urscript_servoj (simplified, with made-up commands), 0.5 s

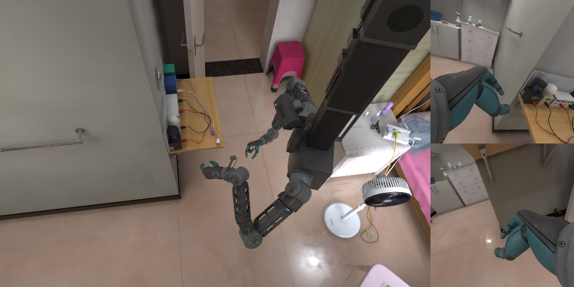R joints 34 71 -101 128 -49 -32 160, 301 -121 546, 6 74 -67, 100 -8 0, 14, tips 15 27 124, 15 68 126, 6 43 74, -10 40 66. L joints 44 46 -7 132 52 -95 92, 511 224 1009, 41 -65 -64, -84 -54 1, 14, tips 16 -26 125, 15 -68 125, 6 -44 74, -10 -40 66. Torso joints 113. Base. Camera 329 854 2357, 11 -49 -87, -97 -25 1
right: servoj([0.5936, 1.2341, -1.7548, 2.2338, -0.8597, -0.5628, 2.7941])
right: rq_move(218)
right: set_thumb([0.015, 0.027, 0.124])
right: set_index([0.015, 0.068, 0.126])
right: set_middle([0.006, 0.043, 0.074])
right: set_ring([-0.010, 0.040, 0.066])
left: servoj([0.7612, 0.8113, -0.1279, 2.3019, 0.9061, -1.6544, 1.6126])
left: rq_move(217)
left: set_thumb([0.016, -0.026, 0.125])
left: set_index([0.015, -0.068, 0.125])
left: set_middle([0.006, -0.044, 0.074])
left: set_ring([-0.010, -0.040, 0.066])
set_torso([0.113])
set_base([0.000, 0.000, 0.0000])

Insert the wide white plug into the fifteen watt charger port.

right: servoj([0.7872, 1.3451, -1.7306, 2.3536, -0.4985, -0.4240, 2.5373])
right: rq_move(211)
right: set_thumb([0.015, 0.025, 0.124])
right: set_middle([0.006, 0.044, 0.074])
left: set_index([0.015, -0.067, 0.125])
set_base([0.000, 0.000, 0.0001])
